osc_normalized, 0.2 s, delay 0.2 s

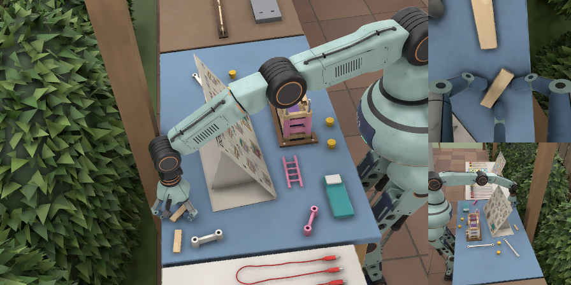R 669 170 0, 1 0 -100, 74 -67 0, 44, tips 0 -30 133, 26 15 133, -26 15 132. Base. Camera 518 1050 1164, 2 -70 -71, -99 8 -10

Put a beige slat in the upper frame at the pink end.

[0.000, 0.000, 0.000, 0.000, 0.000, 0.000, 0.52, 0.000, 0.031, -0.013, -0.038, -0.020, -0.020, 0.037, -0.026, -0.020, 0.000, 0.000, 0.000]
